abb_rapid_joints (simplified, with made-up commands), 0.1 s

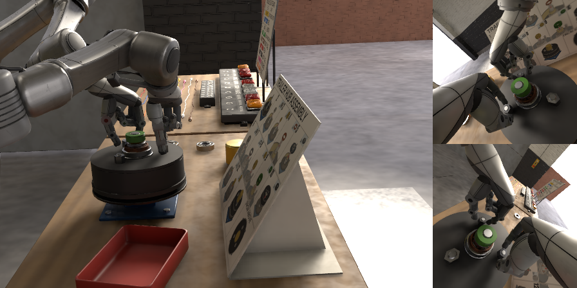R joints 92 44 -68 92 113 -64 -23, 650 4 141, 0 -2 -100, 3 100 -2, 15, tips 15 29 134, 17 72 136, 7 48 74, -11 44 66. L joints 118 49 -100 130 77 -82 126, 562 54 141, 0 1 -100, -94 -35 0, 12, tips 15 -31 134, 17 -71 135, 7 -47 74, -11 -44 66. Torso joints 543. Base. Camera 788 -1104 487, -2 95 -30, 100 1 -4
T_ROB_R: MoveAbsJ [91.7,44.2,-67.7,91.9,112.7,-63.8,-23.0], v10, fine, tool0;
T_ROB_R: g_MoveTo 15.2;
T_ROB_R: Set_thumb [15.0,28.7,134.2];
T_ROB_R: Set_index [16.9,72.3,135.7];
T_ROB_R: Set_middle [6.7,47.9,73.8];
T_ROB_R: Set_ring [-10.8,43.7,66.4];
T_ROB_L: MoveAbsJ [118.1,48.8,-100.1,130.3,76.8,-81.6,126.0], v10, fine, tool0;
T_ROB_L: g_MoveTo 11.6;
T_ROB_L: Set_thumb [15.4,-31.1,133.8];
T_ROB_L: Set_index [16.8,-70.9,135.3];
T_ROB_L: Set_middle [7.2,-47.0,74.1];
T_ROB_L: Set_ring [-10.8,-43.7,65.7];
Set_torso [543.3];
Set_base [0.0,0.0,0.0];

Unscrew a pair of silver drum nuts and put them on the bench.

T_ROB_R: MoveAbsJ [95.3,49.6,-77.2,105.2,93.0,-51.4,16.9], v600, fine, tool0;
T_ROB_R: g_MoveTo 12.7;
T_ROB_R: Set_thumb [15.0,31.7,134.2];
T_ROB_R: Set_index [15.9,69.3,135.7];
T_ROB_R: Set_middle [6.7,46.9,79.8];
T_ROB_R: Set_ring [-10.8,43.7,71.4];
T_ROB_L: MoveAbsJ [113.6,57.0,-99.6,133.8,66.1,-67.1,102.4], v400, fine, tool0;
T_ROB_L: g_MoveTo 10.7;
T_ROB_L: Set_thumb [15.4,-33.1,133.8];
T_ROB_L: Set_index [15.8,-68.9,135.3];
T_ROB_L: Set_middle [6.2,-47.0,80.1];
T_ROB_L: Set_ring [-10.8,-43.7,71.7];
Set_torso [544.2];
Set_base [0.0,-0.1,0.0];
